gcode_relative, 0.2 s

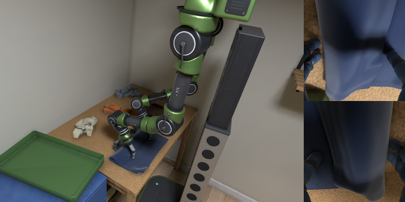R 304 -31 19, 0 0 -100, 99 -13 0, 103, tips 0 -61 145, 12 59 147, -12 60 147. L 332 167 20, -1 0 -100, -99 14 1, 104, tips 0 61 146, 12 -60 147, -12 -60 146. Base. Camera -36 956 939, 25 -81 -52, -92 -37 13

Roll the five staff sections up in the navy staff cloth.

T1 G91 G1 X0.7 Y-0.1 Z0.3 A0.0 B0.0 C0.0 S99.9
T1 M100 (thumb) 0.0 4.1 0.0
T1 M100 (index) 0.0 -3.7 0.0
T1 M100 (middle) 0.0 -3.7 0.0
T2 G91 G1 X0.6 Y-0.6 Z-0.6 A0.0 B0.0 C0.0 S99.6
T2 M100 (thumb) 0.0 -4.7 0.0
T2 M100 (index) 0.0 4.5 -0.6
T2 M100 (middle) 0.0 4.4 -0.7
